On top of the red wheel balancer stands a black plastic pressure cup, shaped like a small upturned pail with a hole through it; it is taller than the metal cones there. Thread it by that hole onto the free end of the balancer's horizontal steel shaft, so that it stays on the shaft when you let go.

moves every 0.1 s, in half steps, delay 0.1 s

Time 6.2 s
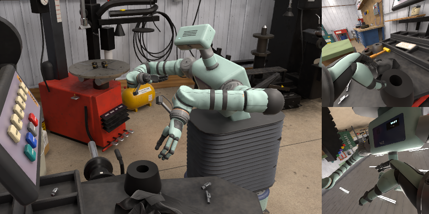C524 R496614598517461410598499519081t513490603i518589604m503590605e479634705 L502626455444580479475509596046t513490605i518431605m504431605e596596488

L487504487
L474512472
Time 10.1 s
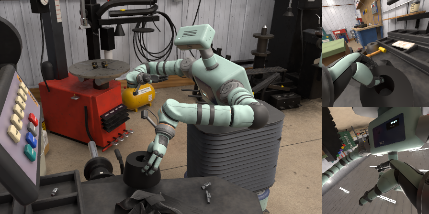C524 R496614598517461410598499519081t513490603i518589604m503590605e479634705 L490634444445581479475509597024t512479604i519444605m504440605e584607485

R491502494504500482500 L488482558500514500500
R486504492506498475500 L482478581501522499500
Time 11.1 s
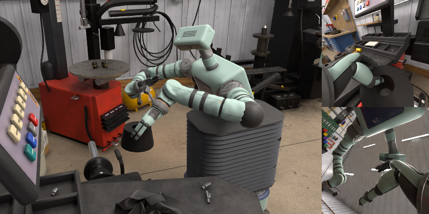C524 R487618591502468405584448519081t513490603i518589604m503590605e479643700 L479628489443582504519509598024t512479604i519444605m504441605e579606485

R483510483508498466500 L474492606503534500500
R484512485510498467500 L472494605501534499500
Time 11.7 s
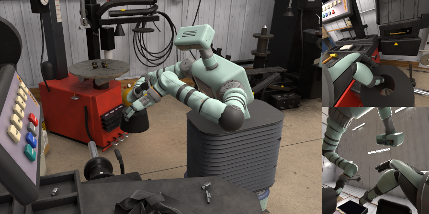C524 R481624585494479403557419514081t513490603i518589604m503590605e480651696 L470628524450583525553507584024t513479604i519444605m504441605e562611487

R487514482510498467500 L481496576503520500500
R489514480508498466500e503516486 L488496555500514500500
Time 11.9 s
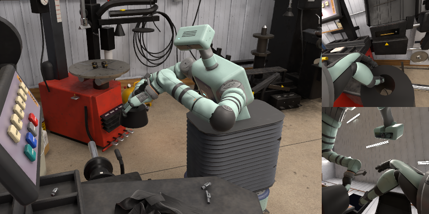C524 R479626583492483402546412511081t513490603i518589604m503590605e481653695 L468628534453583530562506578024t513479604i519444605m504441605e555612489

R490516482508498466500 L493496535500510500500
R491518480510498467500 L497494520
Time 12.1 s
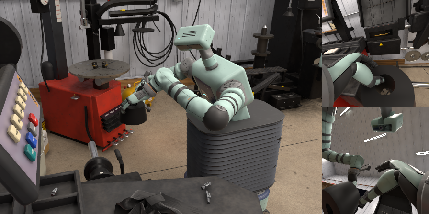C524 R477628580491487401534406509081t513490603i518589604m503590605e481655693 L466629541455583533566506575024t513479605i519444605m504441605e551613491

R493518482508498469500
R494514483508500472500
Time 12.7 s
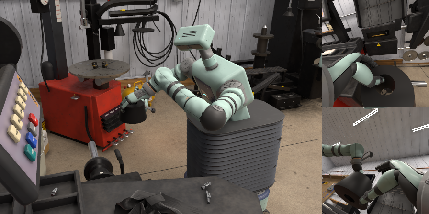C524 R474634575490499401503400501081t513490603i518589604m503590605e484661690 L465628543455583534568506573024t513479605i519444605m504441605e549613492

R501498501500500497500 L501494501
R501496501
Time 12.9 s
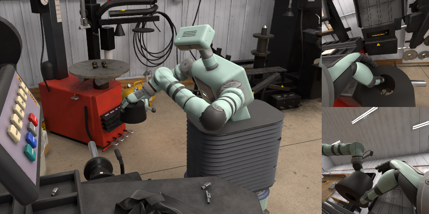C524 R474635574490500400501400500081t513490603i518589604m503590605e484662690 L466629543456583534568506574024t513479605i519444605m504441605e549613492

hold
hold
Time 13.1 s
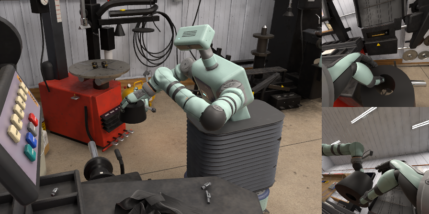C524 R474635574490500400500400500081t513490603i518589604m503590605e484662690 L465628543456583534568506574024t513479605i519444605m504441605e549613492

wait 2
R501496484
R500496466501500501500
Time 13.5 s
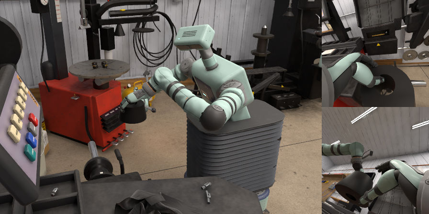C524 R474635574490500400500400500081t513490603i518589604m503590605e484662690 L465628543456583534568506574024t513479605i519444605m504441605e549613492

R498496456
R497496455501500504500
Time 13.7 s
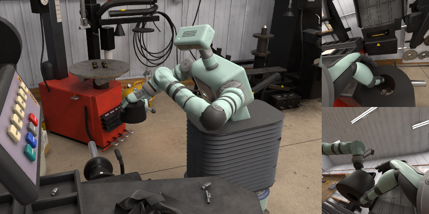C524 R474635570490500400500400500081t513490603i518589604m503590605e484663686 L465628543456583534568506574024t513479605i519444605m504441605e549613492

R498496462
R500494472
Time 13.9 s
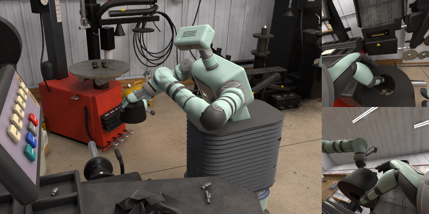C524 R473635565490500400502400500081t513490603i518589604m503590605e483663681 L465629543456583534568506574024t513479605i519444605m504441605e549613492

R501496484
R503496494
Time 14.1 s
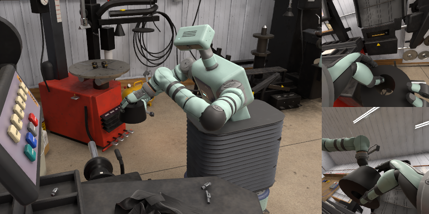C524 R473634562490500400502400499081t513490603i518589604m503590605e482663677 L465629543456583534568506574024t513479605i519444605m504441605e549613492

R503496500
R501496501
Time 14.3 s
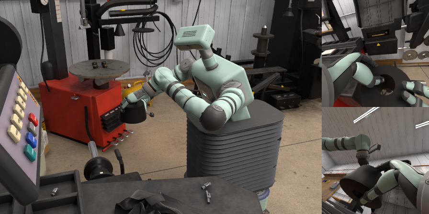C524 R473635561490501400502400499081t513489603i518589604m503590605e482663676 L465628543456583534568506574024t513479605i519444605m504441605e549613492

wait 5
R503494503
hold
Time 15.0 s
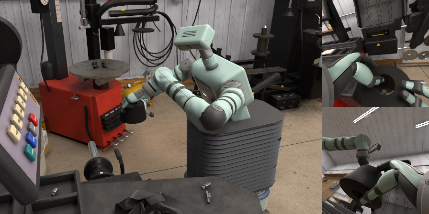C524 R472635560490501400502400499081t513489603i518589604m503590605e482663676 L465628543456583534568506574024t513479605i519444605m504441605e549613492

Lt508461479i498526488m500513495
hold
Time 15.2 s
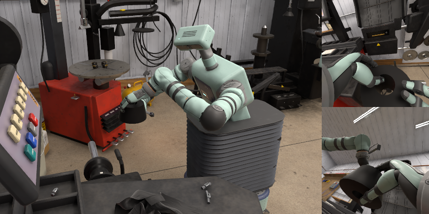C524 R473634561490501400502400499081t513489603i518589604m503590605e482663676 L465628543456583534568506574024t513479605i519444605m504441605e549613492

hold
Rt500505501i500495501m500495500
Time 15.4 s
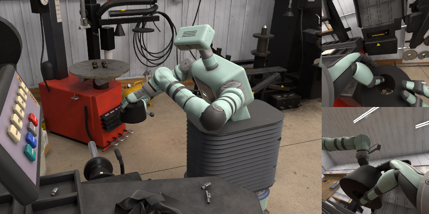C524 R473634561490501400502400499081t513489603i518589604m503590605e482663676 L465628543456583534568506573024t514479604i518444605m503441605e549613492

hold
Ri500495501m500495500
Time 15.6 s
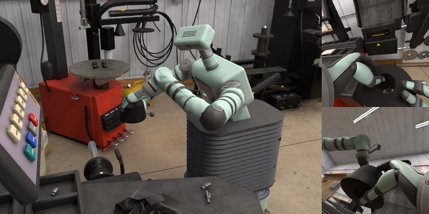C524 R472634561490501400502400499081t513490603i518588605m503589605e482663676 L465629543456583534568506574023t515478604i518444605m503441605e549613492

Rt500507500i500494500m500495500
Rm500495500 Lt505462480
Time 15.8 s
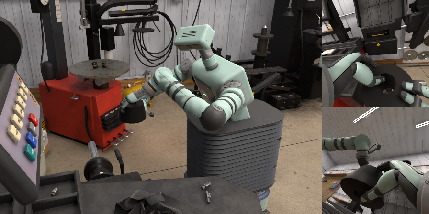C524 R472634561490501400502400499078t513494604i518584605m503585605e482663676 L465629543456583534568506574023t515479604i518444605m503441605e549613492

Rt500506500i500501500m500495500
Rt500506500i500503500m500495500
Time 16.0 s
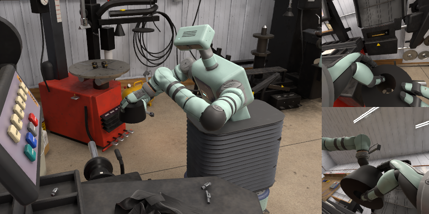C524 R473634561490501400502400499070t513498604i518581605m503582605e482663676 L465629543456583534568506574023t515479604i518444605m503441605e549613492

Rt500506500m500499500
Rt500509501i500493501m500497500
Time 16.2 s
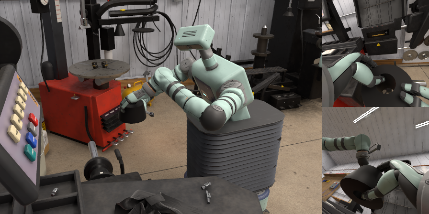C524 R473634561490501400502400499069t513500604i518583605m504581605e482663676 L465629543456583534568506574023t515479604i518444605m503441605e549613492

Rt501525499i499482501m500491500
Rt502540493i499472500m500484499
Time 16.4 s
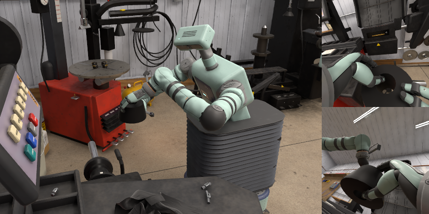C524 R473634561490501400502400499068t513502604i518583605m504581605e482663676 L465628543456583534568506574023t515479604i518444605m503441605e549613492

Rt503544490i499471499m500483498
Rt503544489m500483498
Ri500472498 Lt504462480m501513495
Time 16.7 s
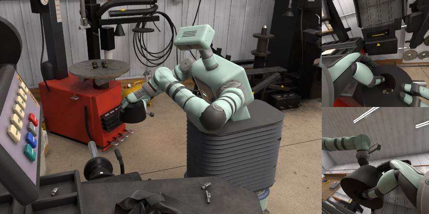C524 R473634561490501400502400499064t513503605i517580606m503580605e482663676 L465628543456583534567506574023t515479604i518444605m503441605e549613492

hold
hold
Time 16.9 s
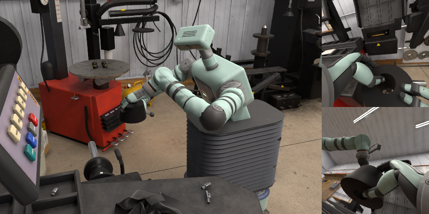C524 R473634561490501400502400499064t513504605i518580606m503580605e482663676 L465628543456583534567506574023t515479604i518444605m504441605e549613492

hold
R503498503 L503498503t502479493i499514496m500507498
L503500503t501500500i500501500m499500500
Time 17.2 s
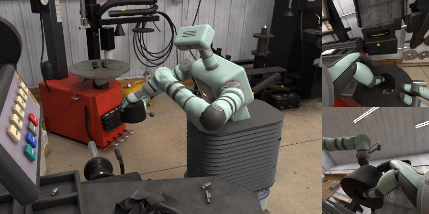C524 R473634561490501400502400499063t513504605i518580605m503580605e482663676 L465628543456583534567506574023t515479604i518444605m504441605e549613492

R501500501 Lt500501500i500499500m500499500
L501498501t500501500i500498500m500498500
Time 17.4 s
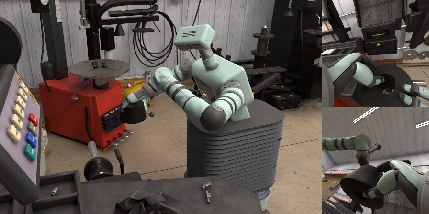C524 R473635561490501400502400499064t513503605i518579605m503580605e482663677 L465629543456583534567506574025t515480605i517443605m504441605e549613492

R501498501 L501500501t500501500i500498500m501498500
R503498503 L503500503t500502500i500498500m500497500
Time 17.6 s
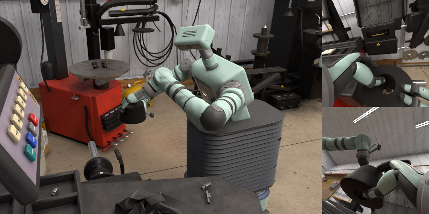C524 R472635561490501400502400499064t513503605i518579605m503580605e482663677 L465629543456583534568506574028t515481605i518441605m504440605e549613492

R503498503 L503500503t500509500i500492500m500492500
R503500503 L503496500t499510500i500490500m500491500
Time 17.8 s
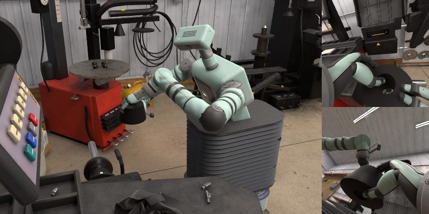C524 R472636561490501400502400499064t513503604i518579605m503580605e482663677 L465630543456583534568506574030t514482605i518440605m504438605e549614492

R500506503 L506482497t499507500i500493500m500494500
R496512507500500500500 L507466493t499503500m500499500
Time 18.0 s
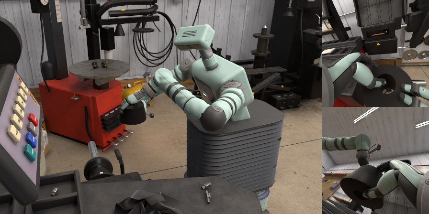C524 R473636561490501400502400499064t513503604i518579605m503580605e482663677 L465630543456583534568505574041t514487605i518435606m504433606e549614491

R487520518503500500500 L507452482
R476528530507500504500 L501444467499496501500t499500500
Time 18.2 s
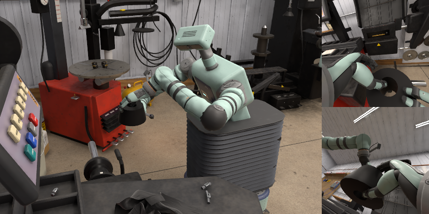C524 R472638561490501400502400499064t513503604i518579605m503580605e482663677 L466627542456583535568505574047t514490605i518432605m504431606e550612491

R468530538517502508500e482460541 L490454453499492501500
R459526544527506513500e481446551 L481470442500488500500
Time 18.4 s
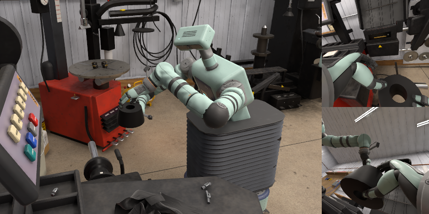C524 R469642564490504401503400496064t513503604i518579605m503579605e482661681 L466621539455583534567506574046t513491605i518432605m504431606e552609491

R456522547531506514500 L474484438500486500500
R459518547531504514500 L473492439500484500500
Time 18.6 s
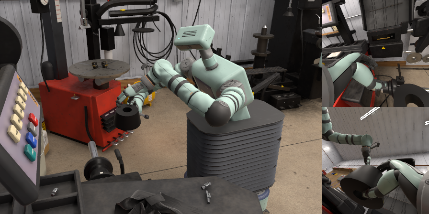C524 R465646569488514402507401485064t513503604i518579605m503579605e480656687 L464618532454583532564506577046t513490605i518432605m504432606e553608490

R459516544531506514500 L477498449499488501500
R461516543533506515500 L483498463499492501500
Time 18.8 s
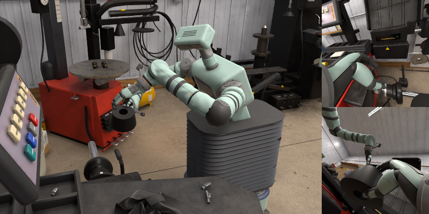C524 R460649574485525404512404473064t513503604i518579605m503579605e478649693 L460617525452583530559505581046t513490605i518432605m504432606e553608490

R463514540533504515500 L493498482
R463512540531504514500
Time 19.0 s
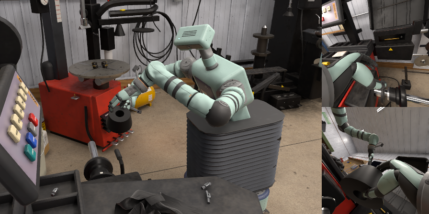C524 R455652579481536409516409461064t513503604i518579605m503579605e477642697 L458618521451583528557506582046t513490605i518432605m504432606e553608490

R463512540531506514500
R465514538533506515500
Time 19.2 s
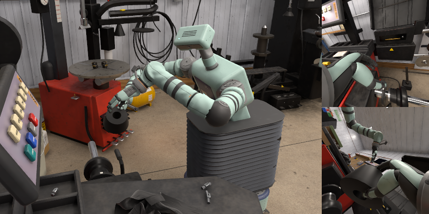C524 R451654583478546414520416450064t513503605i518579605m504579605e476635700 L458618520451583528556506582046t513490605i518432605m504432606e553608490

R465514538534506514500
R463514537533506513500
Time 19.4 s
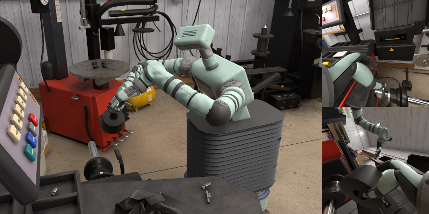C524 R446656588473555421523424439064t513503605i518579605m504579605e476628702 L458618520451583527556506583046t513490605i518432605m504432606e553608490

R465514536531506514500
R465514536533504515500
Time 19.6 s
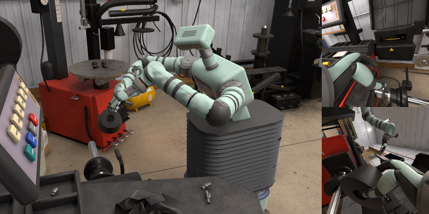C524 R442659592469563429525434429064t513503605i518579605m504579605e476621703 L458618520451583527556506583046t513490605i518432605m504432606e553608490

R465516536533504515500
R463516534531506514500
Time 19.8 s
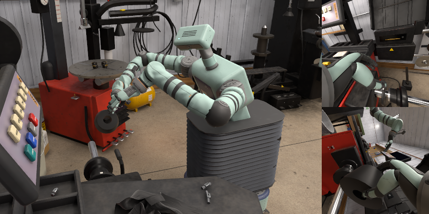C524 R437661596464570438527444421063t514503605i518579605m504579605e476615702 L458618520451583527556506583046t513490605i518432605m504432606e553608490

R463518534531506514500
R465520533534506514500
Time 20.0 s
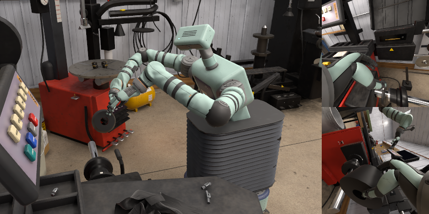C524 R433664601459575448528456415063t514503605i518579605m504579605e476609701 L458618520451583527556506583046t513490605i518432605m504432606e553608490

R463524531534506514500
R463526531533506515500
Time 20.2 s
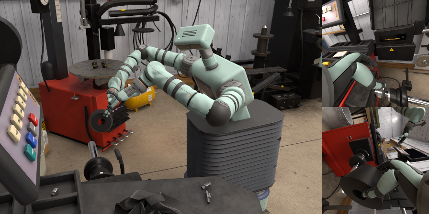C524 R428667605454578458528468409063t514503605i518579605m504579605e475604698 L458618520451583527556506583046t513490605i518432605m504432606e553608490

R461530531533506515500
R459532530533506515500
